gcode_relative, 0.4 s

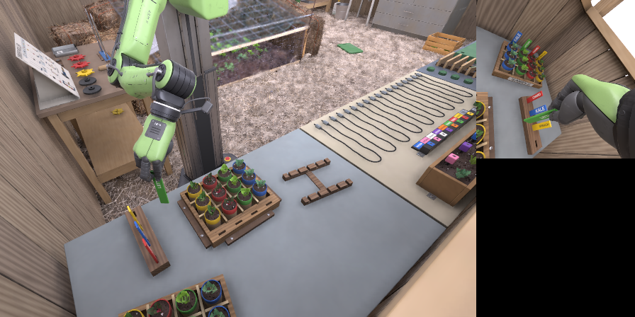R 471 -522 1063, -20 -21 -96, 54 -84 7, 0, tips 14 38 125, 23 51 126, 6 55 125, -10 43 56. Base. Camera 887 -656 1485, -51 50 -69, 71 70 -2

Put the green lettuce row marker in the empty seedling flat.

G91 G1 X0.8 Y1.0 Z0.4 A0.0 B0.0 C0.0 S0.0
M100 (base) 0.0 0.0 8.9
